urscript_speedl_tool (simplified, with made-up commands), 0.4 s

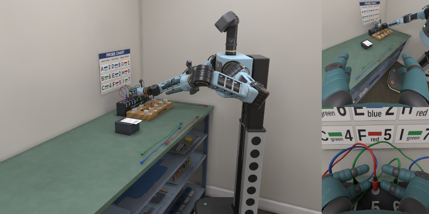R -239 546 2261, -89 17 43, 43 1 90, 20, tips 19 -18 109, 19 18 109, -19 17 108, -19 -17 108. L 92 293 1297, -31 40 86, 94 0 33, 112, tips 19 66 131, 19 -66 131, -19 -66 131, -19 66 131. Base. Camera 685, 0 28 96, 100 0 0

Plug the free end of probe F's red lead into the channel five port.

right: speedl(in_tool([0.003, -0.002, 0.000, 0.01, 0.11, 0.00]), a=5)
right: rq_move(241)
right: set_thumb([0.000, 0.016, 0.001])
right: set_index([0.000, -0.012, 0.001])
right: set_middle([0.000, -0.015, -0.002])
right: set_ring([0.000, 0.016, -0.002])
left: speedl(in_tool([0.000, 0.000, 0.000, 0.00, 0.00, 0.00]), a=5)
left: rq_move(0)
left: set_thumb([0.000, 0.000, 0.000])
left: set_index([0.000, 0.000, 0.000])
left: set_middle([0.000, 0.000, 0.000])
left: set_ring([0.000, 0.000, 0.000])
set_base([0.000, 0.000, 0.000])
